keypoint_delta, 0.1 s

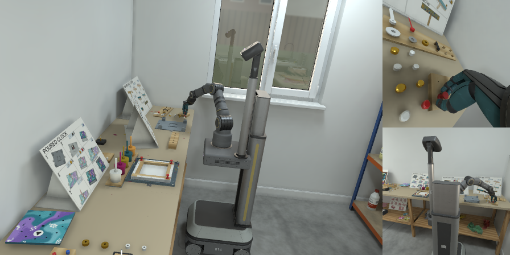R 19 774 2478, 1 100 0, -45 0 89, 16, tips 13 25 104, 17 54 105, 3 53 105. Base. Camera 1625, 3 34 94, 100 -9 0

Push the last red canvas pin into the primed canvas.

R500500500497500506503499493t500504500i500495500m500495500 B500500500
